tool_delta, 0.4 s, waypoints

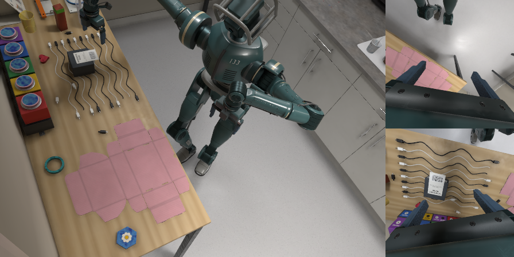R -278 1144 1203, 0 100 0, 78 0 -63, 110. L 317 1114 755, 0 100 0, 78 0 -63, 110. Base. Camera 1415, 14 83 53, 99 -17 0

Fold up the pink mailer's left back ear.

R500500500500500500500 L500500500 B537567432
